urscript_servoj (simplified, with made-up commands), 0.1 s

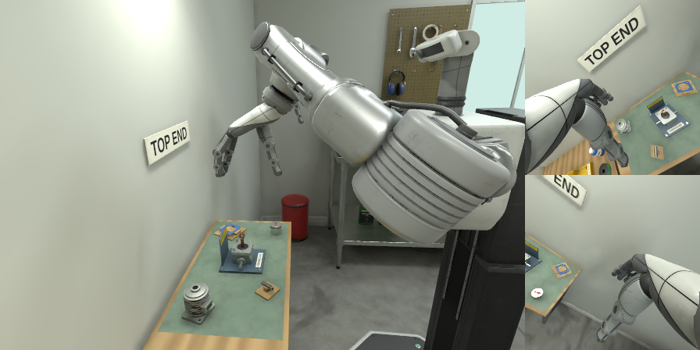R joints 81 77 -34 116 -94 101 -125, 505 -243 366, 0 0 -100, 100 0 0, 104, tips 9 -10 133, 25 112 135, 7 113 135, -11 113 131. L joints 82 75 -43 112 -99 94 -126, 550 232 331, 0 0 -100, -100 0 0, 104, tips 9 10 133, 25 -112 135, 6 -113 135, -11 -113 131. Torso joints 714. Base. Camera 436 816 522, 14 -93 -33, -99 -14 -3
right: servoj([1.4186, 1.3511, -0.5972, 2.0179, -1.6481, 1.7565, -2.1786])
right: rq_move(0)
right: set_thumb([0.009, -0.010, 0.133])
right: set_index([0.025, 0.112, 0.135])
right: set_middle([0.007, 0.113, 0.135])
right: set_ring([-0.011, 0.113, 0.131])
left: servoj([1.4320, 1.3157, -0.7500, 1.9606, -1.7311, 1.6349, -2.1939])
left: rq_move(0)
left: set_thumb([0.009, 0.010, 0.133])
left: set_index([0.025, -0.112, 0.135])
left: set_middle([0.006, -0.113, 0.135])
left: set_ring([-0.011, -0.113, 0.131])
set_torso([0.714])
set_base([0.000, 0.000, 0.0000])

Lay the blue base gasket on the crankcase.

right: servoj([1.4206, 1.3532, -0.5952, 2.0223, -1.6455, 1.7585, -2.1751])
left: servoj([1.4326, 1.3191, -0.7475, 1.9656, -1.7285, 1.6356, -2.1913])
set_base([0.033, -0.013, -0.0006])
